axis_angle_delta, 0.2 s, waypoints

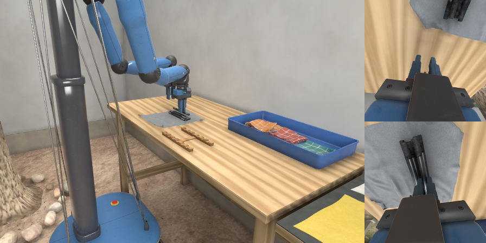R 475 8 41, 0 0 -100, 100 0 0, 11. L 512 199 72, 0 0 -100, -100 0 0, 23. Base. Camera -331 -1233 478, 52 79 -32, 84 -54 1

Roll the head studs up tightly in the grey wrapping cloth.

right rotation: -0.37 0.60 0.71 0.4; gripper: 0.0
left position: -0.1 0.0 -0.1; rotation: -0.99 0.10 0.04 0.6
base: 0.0 0.0 0.0
